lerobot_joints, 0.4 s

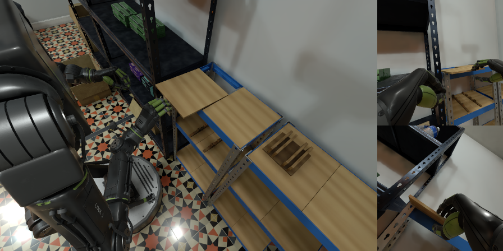R joints -10 29 -59 112 69 57 -69, 349 -51 300, 93 16 -33, 32 8 94, 27, tips 15 26 124, 21 68 125, 4 67 125, -12 68 122, -28 70 109. L joints -47 43 -8 129 18 12 37, 282 153 286, 45 -67 -59, -79 1 -61, 0, tips 15 -42 123, 22 -51 125, 4 -49 125, -12 -51 122, -28 -53 110. Torso joints 466. Base. Camera 140 -452 828, 37 42 -83, 80 -60 5
{"right_j1.pos": -9.5, "right_j2.pos": 29.3, "right_j3.pos": -59.2, "right_j4.pos": 112.3, "right_j5.pos": 69.1, "right_j6.pos": 57.2, "right_j7.pos": -68.9, "right_grip.pos": 28, "right_thumb_x.pos": 14.9, "right_thumb_y.pos": 25.7, "right_thumb_z.pos": 124.4, "right_index_x.pos": 20.8, "right_index_y.pos": 67.7, "right_index_z.pos": 124.9, "right_middle_x.pos": 4.0, "right_middle_y.pos": 67.3, "right_middle_z.pos": 125.0, "right_ring_x.pos": -12.3, "right_ring_y.pos": 67.8, "right_ring_z.pos": 121.8, "right_little_x.pos": -27.6, "right_little_y.pos": 69.7, "right_little_z.pos": 109.1, "left_j1.pos": -47.0, "left_j2.pos": 43.3, "left_j3.pos": -7.7, "left_j4.pos": 129.0, "left_j5.pos": 17.8, "left_j6.pos": 11.6, "left_j7.pos": 36.7, "left_grip.pos": 0, "left_thumb_x.pos": 14.5, "left_thumb_y.pos": -41.9, "left_thumb_z.pos": 123.1, "left_index_x.pos": 21.7, "left_index_y.pos": -51.2, "left_index_z.pos": 125.4, "left_middle_x.pos": 4.3, "left_middle_y.pos": -49.5, "left_middle_z.pos": 125.1, "left_ring_x.pos": -12.3, "left_ring_y.pos": -50.9, "left_ring_z.pos": 121.7, "left_little_x.pos": -27.6, "left_little_y.pos": -52.8, "left_little_z.pos": 109.6, "t1.pos": 466.1, "forward.pos": 0.0, "left.pos": 0.0, "turn_left.pos": 0.0}

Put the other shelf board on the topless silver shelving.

{"right_j1.pos": -9.7, "right_j2.pos": 29.3, "right_j3.pos": -58.7, "right_j4.pos": 112.9, "right_j5.pos": 70.4, "right_j6.pos": 56.5, "right_j7.pos": -69.5, "right_grip.pos": 28, "right_thumb_x.pos": 15.0, "right_thumb_y.pos": 25.1, "right_thumb_z.pos": 124.4, "right_index_x.pos": 20.8, "right_index_y.pos": 67.6, "right_index_z.pos": 124.9, "right_middle_x.pos": 4.3, "right_middle_y.pos": 67.5, "right_middle_z.pos": 125.0, "right_ring_x.pos": -12.2, "right_ring_y.pos": 67.0, "right_ring_z.pos": 120.9, "right_little_x.pos": -27.5, "right_little_y.pos": 69.1, "right_little_z.pos": 109.4, "left_j1.pos": -47.0, "left_j2.pos": 43.3, "left_j3.pos": -7.7, "left_j4.pos": 129.0, "left_j5.pos": 17.8, "left_j6.pos": 11.6, "left_j7.pos": 36.7, "left_grip.pos": 0, "left_thumb_x.pos": 15.2, "left_thumb_y.pos": -44.1, "left_thumb_z.pos": 122.4, "left_index_x.pos": 20.7, "left_index_y.pos": -48.3, "left_index_z.pos": 124.6, "left_middle_x.pos": 4.4, "left_middle_y.pos": -48.8, "left_middle_z.pos": 124.8, "left_ring_x.pos": -12.3, "left_ring_y.pos": -51.4, "left_ring_z.pos": 121.7, "left_little_x.pos": -27.6, "left_little_y.pos": -52.8, "left_little_z.pos": 109.7, "t1.pos": 466.0, "forward.pos": 0.2, "left.pos": -0.1, "turn_left.pos": 0.0}
